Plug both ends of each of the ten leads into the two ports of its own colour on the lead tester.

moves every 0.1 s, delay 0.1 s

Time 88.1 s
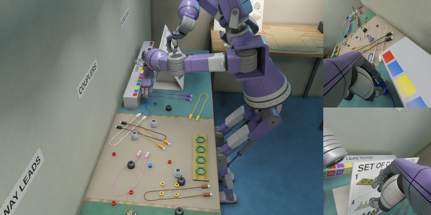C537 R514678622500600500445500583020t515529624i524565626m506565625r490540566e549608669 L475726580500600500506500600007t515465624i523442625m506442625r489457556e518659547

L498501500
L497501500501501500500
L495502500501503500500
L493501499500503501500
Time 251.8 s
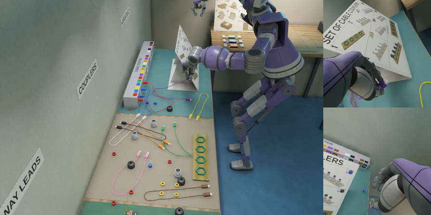C537 R561657722499600501410499544023t515528624i524565625m506566625r490540566e627624772 L539702596500600500537500407008t515464624i524440625m507441626r490459557e607647534

L500444500501466499500
L501446500500467499500r500499499
L501446500500467499500e505486497
L502445499500467500500e501485499
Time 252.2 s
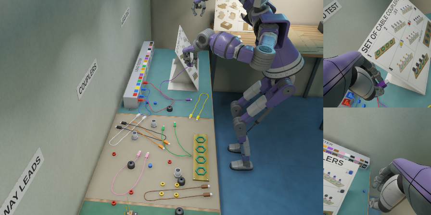C537 R561657722499600501410499544023t515528624i524565625m506566625r490540566e627624772 L539679596500600500575500434008t515464624i524440625m506441626r490457556e612642532

L503444497501467500500e496485502
L505449496501467500500e491487505
L506455495500467499500e489485506
L506472495500467499500
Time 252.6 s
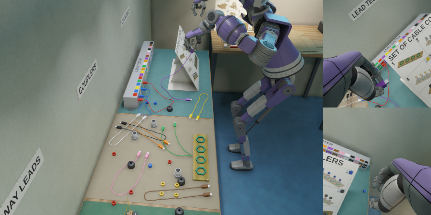C537 R561657722499600501410499544023t515528624i524565625m506566625r490540566e627624772 L541658594500600500597500475008t515464624i524440625m506441626r490457556e610636533

L505492496500467500500
L504514498500467500500
L502531498500468499500
R500500500 L500535499500473499500
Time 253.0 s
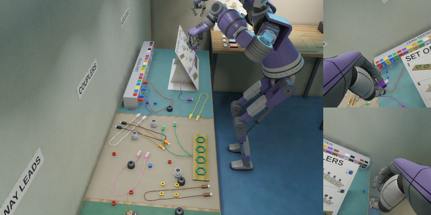C537 R562657722499600501410499544023t515528624i524565625m506566625r490540566e627624772 L542661593500600500598500522008t515464624i524440625m506441626r490457556e605635536

L500530500500480500500
L500519501500488500500
L500509500500495500500
L500502500
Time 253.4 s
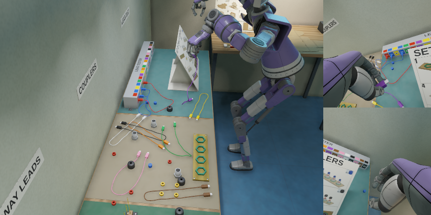C537 R561657722499600501410499543023t515528624i524565625m506566625r490540566e627624772 L542670592500600500592500540008t515464624i524440625m506441626r490457556e601636537

hold
hold
hold
hold
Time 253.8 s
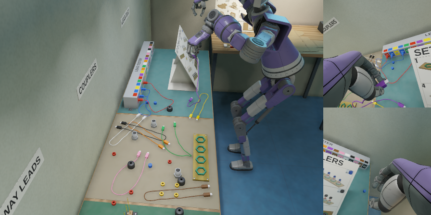C537 R562657722499600501410499543023t515528624i524565625m506566625r490540566e627624772 L542670593500600500592500540008t515464624i524440625m506441626r490457556e601636537

hold
hold
hold
hold
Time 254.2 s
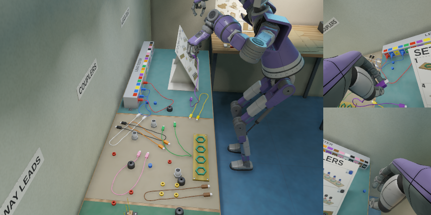C537 R562657722499600501410499544023t515528624i524565625m506566625r490540566e627624772 L542670593500600500592500540008t515464624i524440625m506441626r490457556e601636537

hold
hold
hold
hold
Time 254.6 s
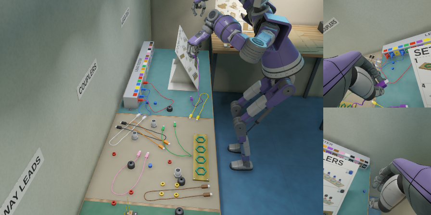C537 R562657722499600501410499544023t515528624i524565625m506566625r490540566e627624772 L542670593500600500592500540008t515464624i524440625m506441626r490457556e601636537

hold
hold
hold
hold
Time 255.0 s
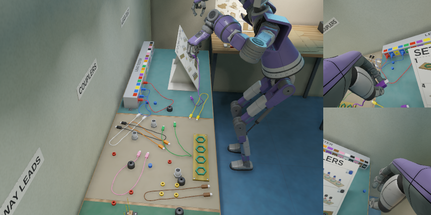C537 R562657722499600501410499544023t515528624i524565625m506566625r490540566e627624772 L542670593500600500592500540008t515464624i524440625m506441626r490457556e601636537

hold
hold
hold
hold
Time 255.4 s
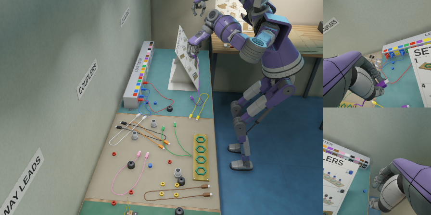C537 R562657722499600501410499544023t515528624i524565625m506566625r490540566e627624772 L542670593500600500592500540008t515464624i524440625m506441626r490457556e601636537

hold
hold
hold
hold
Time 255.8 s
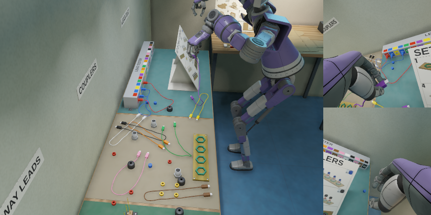C537 R562657722499600501410499543023t515528624i524565625m506566625r490540566e627624772 L542670593500600500592500540008t515464624i524440625m506441626r490457556e601636537

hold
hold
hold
Lt501485495i498508497
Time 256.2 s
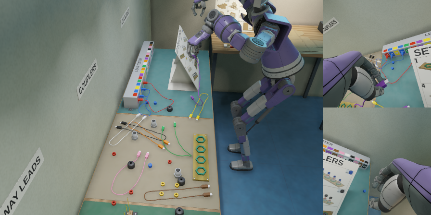C537 R562657722499600501410499543023t515528624i524565625m506566625r490540566e627624772 L542670593500600500592500540008t515464624i524440625m506441626r490457556e601636537

hold
hold
hold
hold
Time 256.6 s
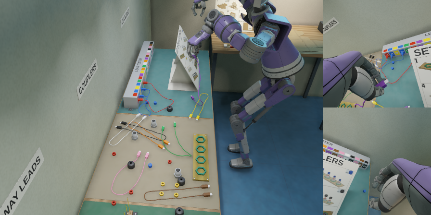C537 R562657722499600501410499544023t515528624i524565625m506566625r490540566e627624772 L542670593500600500592500540008t515464624i523441625m506441625r490457556e601636537

hold
hold
B506502500
B518505500
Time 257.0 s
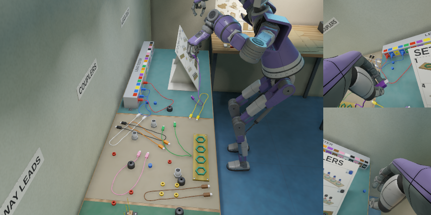C537 R561657722499600500410499543023t515528624i524565625m506566625r490540566e626624772 L542669592500600500592500540008t515464624i523441625m506441625r490457556e601636537

B533509500
B546512500
B556514500
B561515500
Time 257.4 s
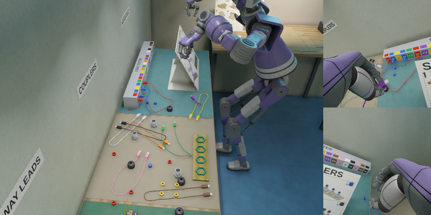C537 R544657719499600501410499543023t515528624i524565625m506566625r490540566e609624770 L525669590500600500592500540008t515464624i523441625m506441625r490457556e584636535

B563516500
B560515500
B552513500
B542511500
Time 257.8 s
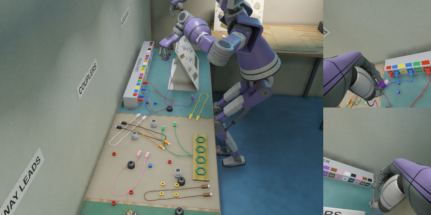C537 R518657715499600501410499543023t515528624i524565625m506566625r490540566e584624766 L499670586500600500592500540008t515464624i523441625m506441625r490457556e559636531

B530508500
B515504500
hold
hold
